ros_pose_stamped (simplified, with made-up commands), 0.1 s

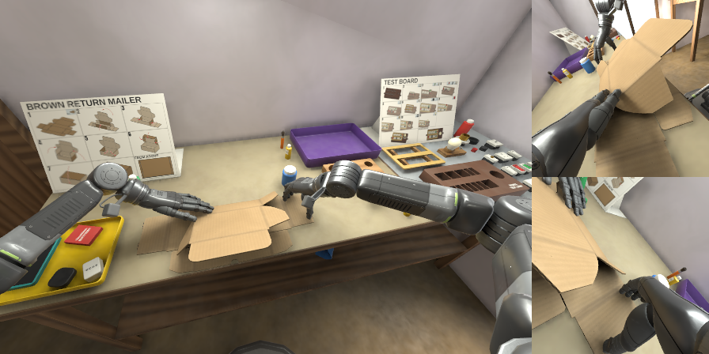R 492 -224 16, 1 0 -100, 89 45 1, 86, tips 13 -3 124, 21 97 126, 4 99 124, -12 99 122, -28 98 106. L 501 153 10, -20 -5 -98, -14 99 -2, 33, tips 56 -104 75, 27 -148 91, 3 -155 100, -18 -145 97, -39 -123 85. Base. Camera 110 -17 541, 71 -18 -68, -23 -97 2
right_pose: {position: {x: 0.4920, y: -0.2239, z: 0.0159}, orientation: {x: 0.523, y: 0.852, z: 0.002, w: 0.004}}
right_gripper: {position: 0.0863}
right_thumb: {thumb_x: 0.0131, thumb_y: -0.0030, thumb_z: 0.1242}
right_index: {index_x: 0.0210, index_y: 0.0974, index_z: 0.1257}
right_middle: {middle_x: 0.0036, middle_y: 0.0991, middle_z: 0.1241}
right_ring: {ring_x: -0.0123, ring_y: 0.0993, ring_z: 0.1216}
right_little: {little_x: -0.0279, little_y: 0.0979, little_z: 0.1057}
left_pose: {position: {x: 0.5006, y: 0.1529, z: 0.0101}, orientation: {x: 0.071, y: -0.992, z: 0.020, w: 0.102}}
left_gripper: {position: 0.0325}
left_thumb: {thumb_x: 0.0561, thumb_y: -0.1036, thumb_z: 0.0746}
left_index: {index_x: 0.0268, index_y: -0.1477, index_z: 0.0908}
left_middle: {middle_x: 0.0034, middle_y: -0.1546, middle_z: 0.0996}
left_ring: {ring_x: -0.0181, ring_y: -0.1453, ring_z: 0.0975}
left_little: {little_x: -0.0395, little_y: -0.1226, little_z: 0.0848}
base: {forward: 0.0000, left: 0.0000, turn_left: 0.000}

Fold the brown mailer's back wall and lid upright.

right_pose: {position: {x: 0.4882, y: -0.2265, z: 0.0011}, orientation: {x: 0.522, y: 0.853, z: -0.001, w: 0.000}}
right_gripper: {position: 0.0876}
right_thumb: {thumb_x: 0.0151, thumb_y: -0.0040, thumb_z: 0.1242}
right_index: {index_x: 0.0210, index_y: 0.0980, index_z: 0.1256}
right_middle: {middle_x: 0.0037, middle_y: 0.0992, middle_z: 0.1249}
right_ring: {ring_x: -0.0124, ring_y: 0.0993, ring_z: 0.1217}
right_little: {little_x: -0.0281, little_y: 0.0992, little_z: 0.1055}
left_pose: {position: {x: 0.4959, y: 0.1535, z: -0.0065}, orientation: {x: 0.077, y: -0.990, z: -0.039, w: 0.110}}
left_gripper: {position: 0.0107}
left_thumb: {thumb_x: 0.0421, thumb_y: -0.1086, thumb_z: 0.0726}
left_index: {index_x: 0.0239, index_y: -0.1266, index_z: 0.1114}
left_middle: {middle_x: 0.0054, middle_y: -0.1476, middle_z: 0.1066}
left_ring: {ring_x: -0.0181, ring_y: -0.1454, ring_z: 0.0975}
left_little: {little_x: -0.0395, little_y: -0.1223, little_z: 0.0857}
base: {forward: -0.0001, left: 0.0001, turn_left: 0.000}
